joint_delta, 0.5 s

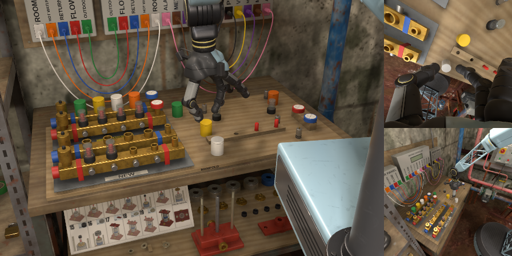R joints -45 47 -27 102 28 37 56, 679 274 132, 3 -5 -100, 60 -80 6, 37, tips 0 -32 175, 30 122 160, 0 29 178, -30 124 157. Torso joints 589. Camera -328 396 630, 88 -7 -48, -9 -100 -2

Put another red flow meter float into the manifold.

R690473623511389447088501t500499500i500504497m500500500r500500500
